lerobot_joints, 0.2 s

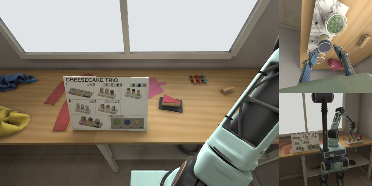R joints 40 39 -25 97 37 27 -31, 375 -532 976, 24 -33 -91, 82 57 1, 67. Torso joints 399. Base. Camera -1 135 1534, 67 0 -74, 0 -100 0
{"j1.pos": 39.5, "j2.pos": 38.6, "j3.pos": -24.8, "j4.pos": 96.8, "j5.pos": 37.0, "j6.pos": 27.2, "j7.pos": -31.0, "grip.pos": 49, "t1.pos": 399.4, "forward.pos": 0.0, "left.pos": 0.0, "turn_left.pos": 0.0}

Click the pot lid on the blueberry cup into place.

{"j1.pos": 40.1, "j2.pos": 39.0, "j3.pos": -23.9, "j4.pos": 97.3, "j5.pos": 37.5, "j6.pos": 26.0, "j7.pos": -31.7, "grip.pos": 49, "t1.pos": 399.4, "forward.pos": 0.0, "left.pos": -0.1, "turn_left.pos": 0.0}
